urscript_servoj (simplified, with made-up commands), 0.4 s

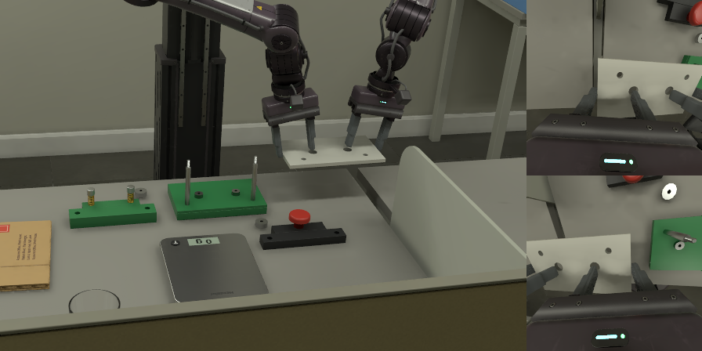R joints 63 -4 -104 74 -60 -20 -17, 358 143 117, 0 19 -98, 0 -98 -19, 61. L joints 77 69 -120 105 -43 -6 -58, 357 302 119, 0 -19 -98, 1 -98 19, 61. Torso joints 871. Base. Camera 1964 -408 917, -85 26 -46, 26 96 7
right: servoj([1.1083, -0.0652, -1.8087, 1.2956, -1.0435, -0.3463, -0.2959])
right: rq_move(114)
left: servoj([1.3377, 1.2007, -2.0975, 1.8383, -0.7576, -0.1064, -1.0174])
left: rq_move(114)
set_torso([0.871])
set_base([0.000, 0.000, 0.0000])

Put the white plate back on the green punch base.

right: servoj([1.1913, 0.1027, -1.7594, 1.5403, -1.1061, -0.3337, -0.2249])
right: rq_move(117)
left: servoj([1.4092, 1.1697, -2.0456, 1.9720, -0.8663, -0.1363, -0.8627])
left: rq_move(117)
set_base([0.000, 0.000, 0.0002])
